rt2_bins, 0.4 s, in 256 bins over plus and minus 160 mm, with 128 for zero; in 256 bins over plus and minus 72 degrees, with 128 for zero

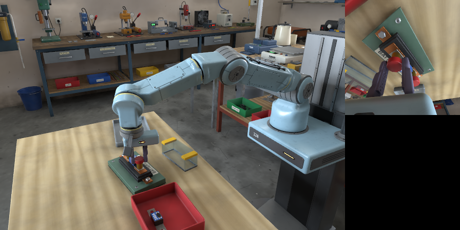R 757 38 929, 0 1 -100, 98 -21 0, 28. Base. Camera 945 729 1399, -38 -82 -42, -90 43 -2

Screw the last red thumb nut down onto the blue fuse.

0 122 121 128 127 128 44 255 128 128 128
